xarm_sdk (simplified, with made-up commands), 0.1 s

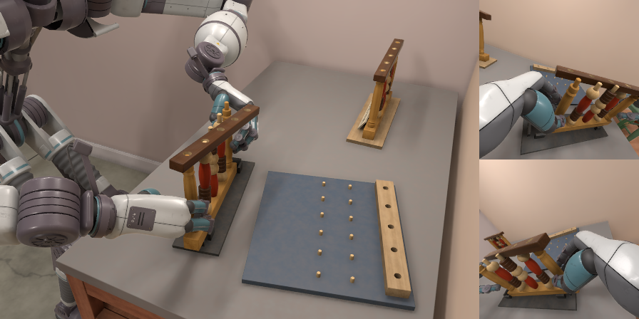R 660 -201 117, -8 82 -57, 100 10 0, 17, tips 21 39 153, 29 76 155, 6 76 154. L 604 43 103, 19 -80 -58, -97 -23 0, 16, tips 21 -40 153, 33 -76 154, 9 -77 154. Base. Camera 1012 -674 627, -38 73 -57, 89 46 0
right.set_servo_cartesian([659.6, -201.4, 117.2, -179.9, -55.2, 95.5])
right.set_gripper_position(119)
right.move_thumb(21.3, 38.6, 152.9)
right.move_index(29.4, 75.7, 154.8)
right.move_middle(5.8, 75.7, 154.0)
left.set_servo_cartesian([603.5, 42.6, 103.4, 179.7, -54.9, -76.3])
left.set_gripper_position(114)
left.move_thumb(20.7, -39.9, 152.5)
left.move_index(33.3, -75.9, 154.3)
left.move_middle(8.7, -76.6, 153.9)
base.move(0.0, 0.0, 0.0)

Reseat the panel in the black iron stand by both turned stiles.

right.set_servo_cartesian([658.1, -194.2, 118.2, -179.8, -55.2, 95.5])
right.set_gripper_position(11)
right.move_thumb(23.8, 55.7, 147.8)
right.move_index(29.1, 62.3, 150.5)
right.move_middle(5.6, 69.9, 152.2)
left.set_servo_cartesian([602.0, 49.7, 104.4, 179.5, -55.0, -76.2])
left.set_gripper_position(7)
left.move_thumb(23.6, -56.5, 147.1)
left.move_index(31.8, -66.4, 151.4)
left.move_middle(8.9, -69.0, 151.0)
base.move(-0.1, 0.0, 0.0)
